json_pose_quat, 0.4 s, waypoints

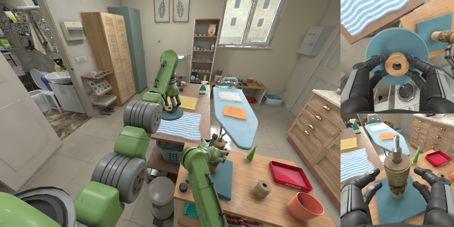R 600 -45 250, 79 -35 -50, -40 -92 0, 75, tips 18 -46 146, 18 45 146, -18 45 146, -18 -45 146. L 687 229 379, 0 -1 -100, -38 -93 0, 33, tips 19 24 146, 18 -25 146, -18 -25 146, -18 24 146. Camera 119 30 749, 79 27 -56, 33 -95 0
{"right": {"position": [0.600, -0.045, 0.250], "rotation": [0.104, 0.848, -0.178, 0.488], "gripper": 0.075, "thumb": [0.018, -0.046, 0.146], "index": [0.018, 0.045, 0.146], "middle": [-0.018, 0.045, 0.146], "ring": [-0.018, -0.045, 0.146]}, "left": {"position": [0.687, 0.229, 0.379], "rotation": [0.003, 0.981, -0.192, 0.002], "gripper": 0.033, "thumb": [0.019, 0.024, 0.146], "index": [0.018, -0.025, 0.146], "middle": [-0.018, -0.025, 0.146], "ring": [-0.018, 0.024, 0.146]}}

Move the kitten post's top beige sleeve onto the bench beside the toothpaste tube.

{"right": {"position": [0.625, -0.056, 0.244], "rotation": [0.103, 0.847, -0.177, 0.490], "index": [0.018, 0.046, 0.146], "middle": [-0.018, 0.046, 0.146], "ring": [-0.018, -0.046, 0.146]}, "left": {"position": [0.686, 0.229, 0.379], "gripper": 0.018, "thumb": [0.018, -0.008, 0.131], "index": [0.018, 0.020, 0.121], "middle": [-0.018, 0.019, 0.122], "ring": [-0.018, -0.020, 0.122]}}
